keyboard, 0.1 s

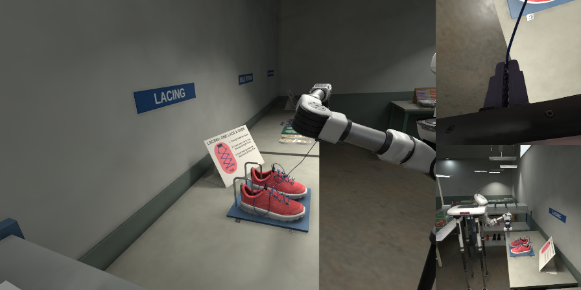R 444 337 991, 5 99 15, -90 -2 44, 4. Base. Camera 639, -3 32 95, 100 9 0

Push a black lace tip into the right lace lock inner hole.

> a18 f6 s7 k4 e2 j3 x4
